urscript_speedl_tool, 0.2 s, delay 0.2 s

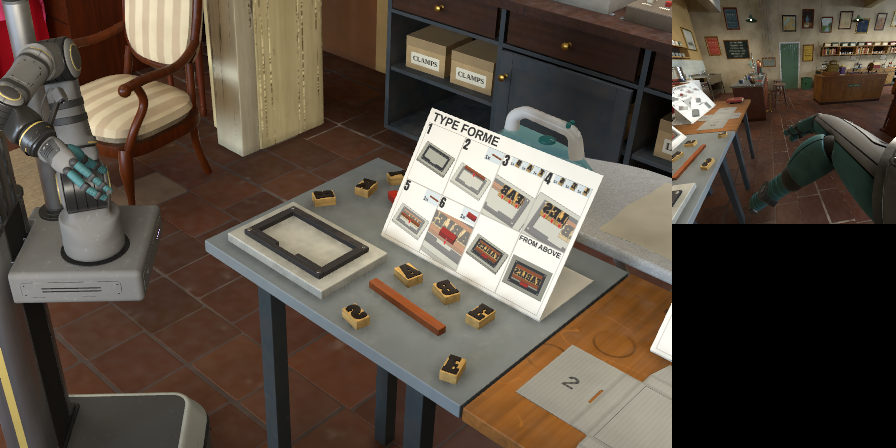R -404 729 1294, 73 66 16, 29 -9 -95, 81, tips 13 -10 103, 18 89 104, 3 90 105. Base. Camera 1044, 0 53 84, 100 0 0

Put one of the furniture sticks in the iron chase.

speedl(in_tool([0.001, 0.000, 0.001, 0.00, 0.00, 0.00]), a=5)
rq_move(0)
set_thumb([0.000, 0.000, 0.000])
set_index([0.000, 0.000, 0.000])
set_middle([0.000, 0.000, 0.000])
set_base([0.033, -0.293, 0.43])
